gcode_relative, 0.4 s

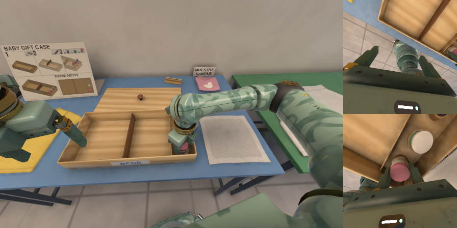R 377 -134 56, -1 1 -100, 52 -86 -1, 47. L 381 198 232, 1 0 -100, -1 -100 0, 110. Base. Head -18 48. Camera 172 -24 497, 64 -21 -74, -31 -95 0

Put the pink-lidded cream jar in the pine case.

T1 G91 G1 X-0.3 Y0.1 Z-8.0 A0.0 B0.0 C0.0 S42.2
